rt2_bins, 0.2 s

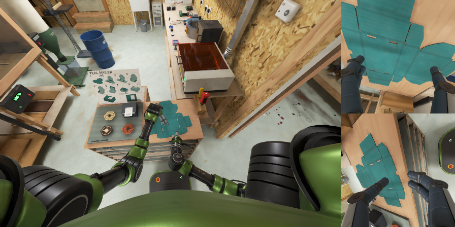R 365 -72 972, 48 -9 -87, -86 15 -49, 40, tips 0 -29 146, 12 28 147, -12 28 146. L 577 14 952, 3 -29 -96, 96 28 -5, 126, tips 0 79 143, 12 -78 144, -12 -78 144. Base. Camera 101 -7 1761, 52 -5 -85, -9 -100 0

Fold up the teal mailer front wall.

0 120 128 117 128 129 137 173 128 128 128 128 128 128 128 128 128 135 119 109 129 125 130 0 128 128 128 128 128 128 128 128 128 128 128 128
